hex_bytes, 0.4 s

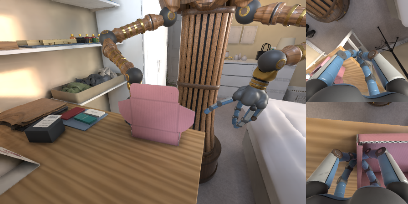R -92 456 668, 0 100 0, 45 0 -89, 16, tips 0 -13 173, 22 4 171, 4 22 170, -12 0 173. L 379 366 549, -20 98 5, 95 20 -23, 131, tips 0 10 179, 13 0 181, 0 -140 160, -13 0 181. Base. Camera 1235, 0 42 91, 100 1 0

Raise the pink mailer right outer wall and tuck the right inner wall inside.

80A8095BD8008017F5E2F8007D780283E7FB80580281F8007E18007FD800800800800800800555800800800800800800800800800800800800800800800
